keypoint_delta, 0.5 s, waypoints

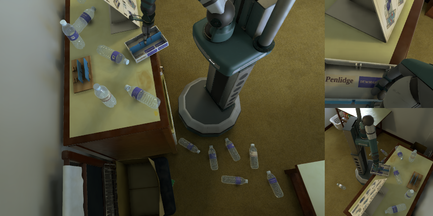R -218 1002 808, -20 82 -54, -1 55 84, 15, tips 15 31 125, 21 60 125, 4 63 126. Base. Camera 2001, -11 93 35, 99 12 0

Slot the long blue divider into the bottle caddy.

R518503495463502521471487494t502508498i500500500m500493498 B500500500
